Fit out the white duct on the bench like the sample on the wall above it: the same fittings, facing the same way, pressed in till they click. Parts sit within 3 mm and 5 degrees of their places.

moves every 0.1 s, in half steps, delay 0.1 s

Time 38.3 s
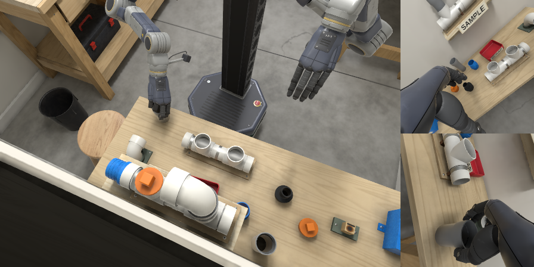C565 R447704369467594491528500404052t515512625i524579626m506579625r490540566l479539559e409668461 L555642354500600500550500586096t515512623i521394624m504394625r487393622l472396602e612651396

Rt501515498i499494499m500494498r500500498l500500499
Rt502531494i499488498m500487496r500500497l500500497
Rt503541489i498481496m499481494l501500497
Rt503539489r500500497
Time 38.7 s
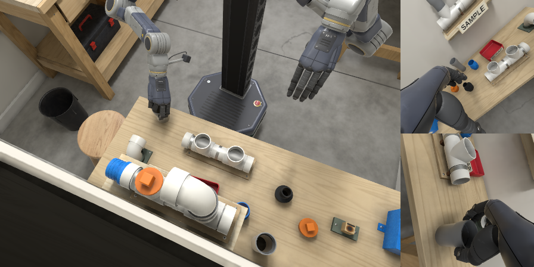C565 R446704369467594491528500404050t515514624i524578625m506579625r490540564l478539558e409668460 L555642354500600500550500586096t515512623i521394624m504394625r487393622l472396602e612651396

Rt504540488i498478496m499478494r500500497l501501498
Rl501501498
Rr500500497l500500498
Rl500500498
R500496502i498479495r500501497l500500498
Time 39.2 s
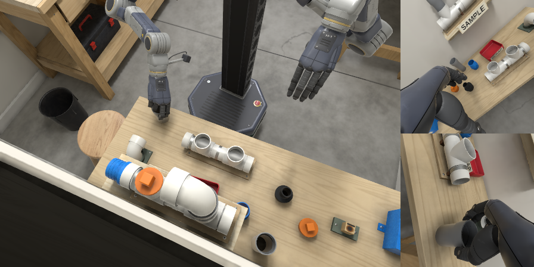C565 R447704369467594490528500404049t515514625i524578626m505578625r490540561l479540555e409668460 L555642354500600500550500586096t515512623i521394624m504394625r487393622l472396602e612651396

R500480502
R504458499500498500500t503541487m500479493r500501498l500501498e488478482
R522438489500492500500e489466457
R542426475500488500500r499501499e496458433
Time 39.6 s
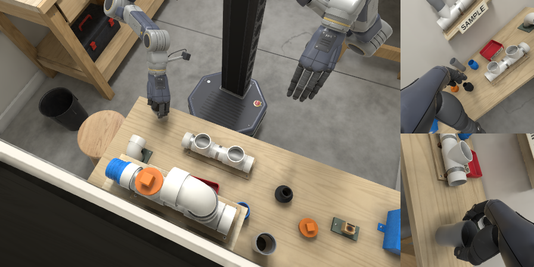C565 R447700369467594490528500404049t515514625i524578625m506578625r490541558l479540552e408666459 L555642354500600500550500586096t515512623i521394624m504394625r487393622l472396602e612651396

R560430463502486502500
R573438452503486503500
R581446448501484504500r500501499l500501499
R584452445500484502500e545452413
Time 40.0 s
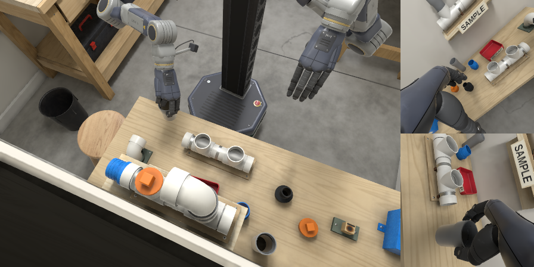C565 R459685360467594488538502408049t515514625i524578625m506578625r490542557l478541551e410656441 L555642354500600500550500586096t515512623i521394624m504394625r487393622l472396602e612651396

R584458445500484502500e550452420
R584462445500482500500e557460431
R586468443500480498500e563464440
R586472441498480498500e566468447
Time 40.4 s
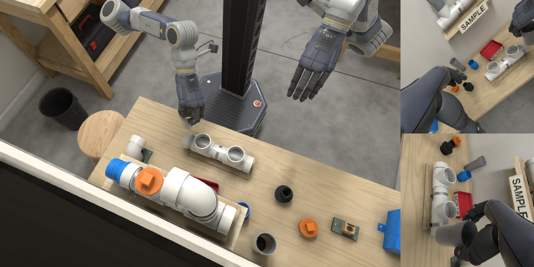C565 R479675347467593486550504413049t515514625i524578625m506578625r490542556l478542551e422646422 L555642354500600500550500586096t515512623i521394624m504394625r487393622l472396602e612651396

R586476441497480497500e570468452
R586480441497480497500e573472460
R585486439497482497500e580472464
R581496440497482497500e584472470
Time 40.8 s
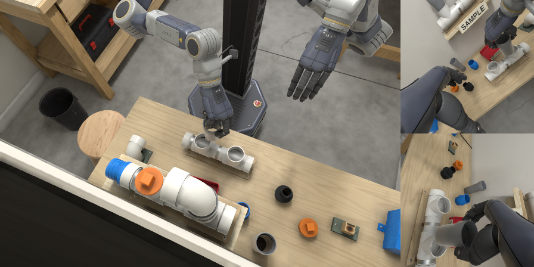C565 R499670333471594481562503422049t515514625i524578625m506578625r490542556l478542551e438639411 L555642354500600500550500586096t515512623i521394624m504394625r487393622l472396602e612651396

R563514452497484497500
R542530468498488498500
R519536486498494498500
R502534498
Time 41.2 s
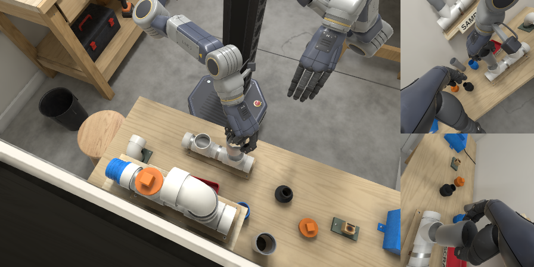C565 R514673322475594478571502430049t515514625i524577625m506578625r490542556l478542551e454635407 L555642354500600500550500586096t515512623i521394624m504394625r487393622l472396602e612651396

R494522501
R497506503
hold
hold
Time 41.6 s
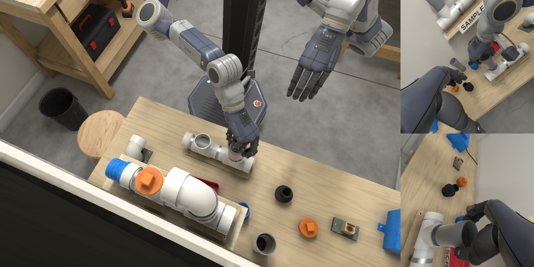C565 R514678321476594477572501430049t515514625i524577625m506578625r490542556l478542551e455637407 L555642354500600500551500586096t515512623i521394624m504394625r487393622l472396602e612651396

R499502504
R499508504
R499512504
R501514504
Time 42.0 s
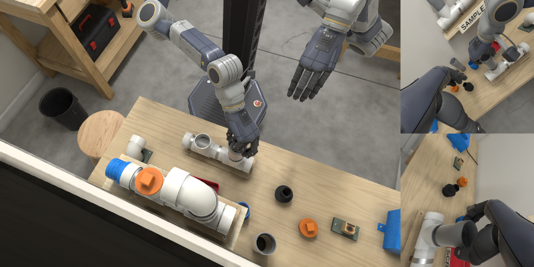C565 R515679321476594476572501430049t515514625i524577625m506578625r490542556l478542551e455638407 L555642354500600500550500586096t515512623i521394624m504394625r487393622l472396602e612651396

R501518504
R499520504
R498518502
R498514502
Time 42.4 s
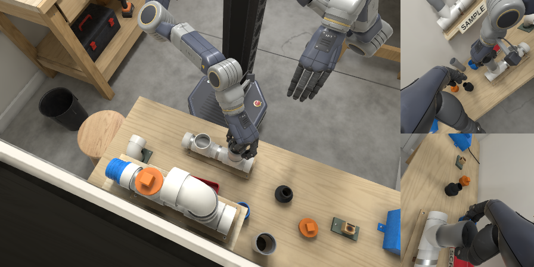C565 R515683321476594477572501430049t515514625i524577625m506578625r490542556l478542551e455640408 L555642354500600500550500586096t515512623i521394624m504394625r487393622l472396602e612651396

R501510504
R501506504
hold
hold
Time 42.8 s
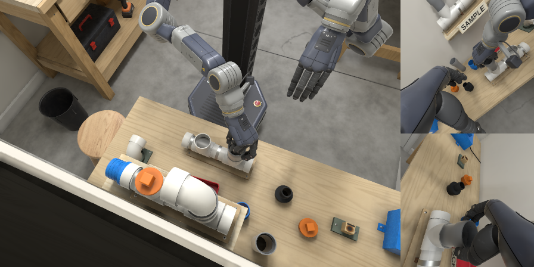C565 R515686321476594476572501430049t515514625i524577625m506578625r490542556l478542551e455641408 L555642354500600500550500586096t515512623i521394624m504394625r487393622l472396602e612651396

R498500502t503532492i498485497m500484495r500501500
R498502502t501511499i499495500m500494499r500501500
Rt500499500i500501500m500501500r500499500
Rt500498500i500502500m500502500r500499500
R498500502t500498500i500503500m500504500
R499496504t500497500i500504500m500504500
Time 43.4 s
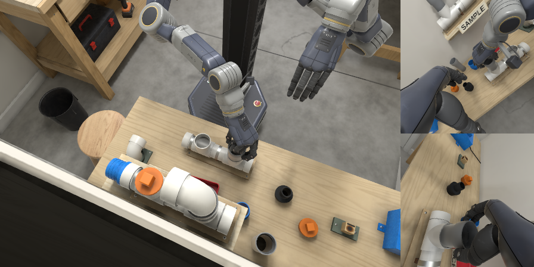C565 R515686321476594476572501430053t515511625i524579625m506579625r490542556l478542551e455641408 L555642354500600500550500586096t515512623i521394624m504394625r487393622l472396602e612651396

R504478507t500489499i500511500m500511500r500500503l500498504
R505458515i500512500m500512500r500499503l500499503
R496444529500504500500t500493500m500508500r500499507l501498506 L499498504
R479442543500508500500i500503500l501499502e457484501
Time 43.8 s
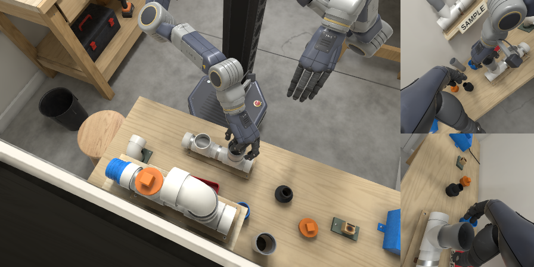C565 R516682322476594476572501430072t515502624i524589626m506589626r490542558l478541553e454640408 L555642354500600500550500586096t515512623i521394624m504394625r487393622l472396602e612651396

R449454558500512498500l500500502
R421472570502514498500t500501500r500500502l500500502
R410484575502514500500r500500502
R410488575502514500500r500500502e417520542
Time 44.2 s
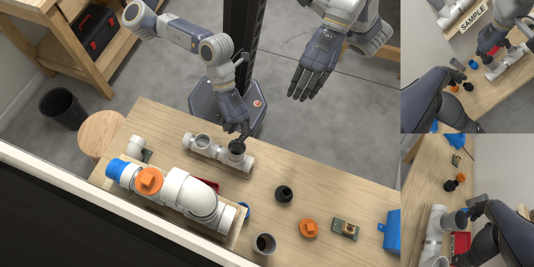C565 R505672334475594478566500425077t515500624i524592626m506592625r490541563l478540556e440641411 L555642354500600500550500586096t515512623i521394624m504394625r487393622l472396602e612651395

R410492577502514500500l500500502e420518548
R410494577502514502500e426520555
R410494575502514502500e433522559
R410494575502512500500l501499501e437524567
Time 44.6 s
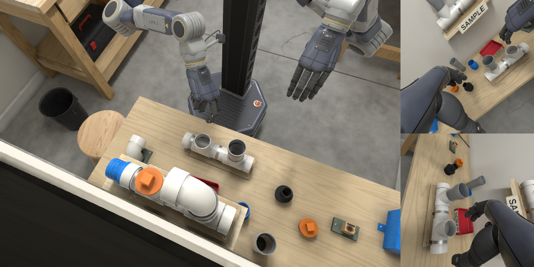C565 R485670351474594481557499418076t515501624i524592626m506592625r490541565l478540559e422646422 L555642354500600500550500586096t515512623i521394624m504394625r487393622l472396602e612651396

R410494577502512500500e440520572
R412494576500514502500e445516575
R412494576500514502500e450518580
R410492577502512502500e455518587
